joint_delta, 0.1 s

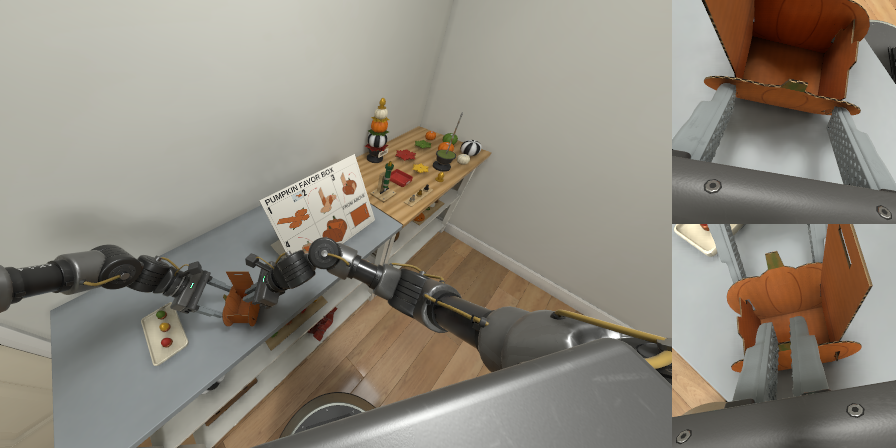R joints 39 3 -55 87 -54 -35 -132, 474 158 107, 17 73 -67, 97 -22 0, 11. L joints 83 42 -126 84 -26 33 -144, 495 243 68, -15 -64 -75, -97 23 0, 70. Torso joints 802. Base. Camera 128 -18 718, 67 -16 -72, -23 -97 0

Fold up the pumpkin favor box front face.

R500500500500501500499498 L500498503507500492505500 B500500500
